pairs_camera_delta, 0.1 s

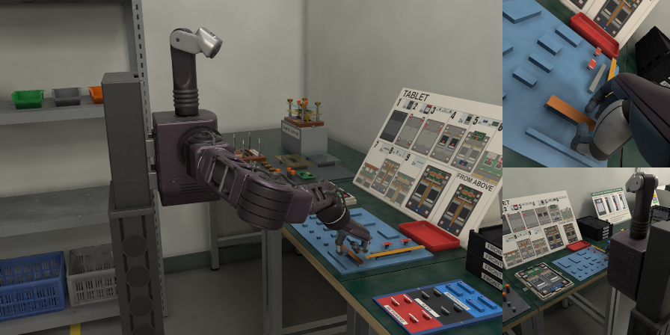R 246 214 1208, 0 93 38, 97 -9 23, 8, tips 14 24 90, 15 54 92, 5 36 62, -8 34 55, -18 33 50. Base. Camera 565, -2 -96 -28

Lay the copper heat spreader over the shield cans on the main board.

position x=+0 y=+0 z=+0 grip=-1 thumb thumb_x=+0 thumb_y=+2 thumb_z=+1 index index_x=+0 index_y=-2 index_z=+0 middle middle_x=+0 middle_y=+0 middle_z=+1 ring ring_x=+0 ring_y=+0 ring_z=+1 little little_x=+0 little_y=+0 little_z=+0 | base forward=+0 left=+0 turn_left=+0.0
